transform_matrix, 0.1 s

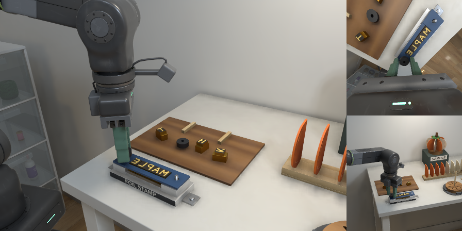R 454 -12 850, 0 0 -100, 35 -93 0, 31. Camera 688 -443 1144, -27 86 -43, 96 28 -4
matrix: 0.935 0.355 -0.001 0.454 0.355 -0.935 -0.001 -0.012 -0.002 0.001 -1.000 0.850; gripper: 0.031

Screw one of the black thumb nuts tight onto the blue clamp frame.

matrix: 0.716 0.698 -0.001 0.454 0.698 -0.716 -0.002 -0.012 -0.002 0.000 -1.000 0.850; gripper: 0.038
